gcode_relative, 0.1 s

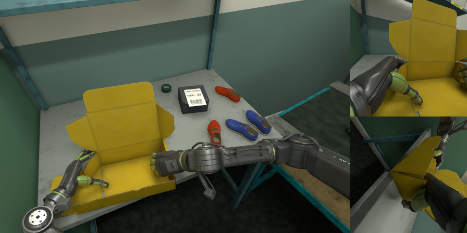R 515 36 28, 67 -24 -70, 16 97 -17, 32, tips 15 23 125, 21 70 125, 4 70 125, -12 70 122, -28 73 109. L 594 250 37, 21 -80 -56, -89 7 -44, 96, tips 20 15 121, 21 -105 124, 4 -106 125, -13 -107 122, -28 -104 102. Base. Camera 150 196 657, 63 -33 -71, -46 -89 1

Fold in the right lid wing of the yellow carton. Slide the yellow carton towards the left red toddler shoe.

T1 G91 G1 X0.0 Y0.0 Z0.0 A0.0 B0.0 C0.0 S31.7
T2 G91 G1 X-0.5 Y0.1 Z0.3
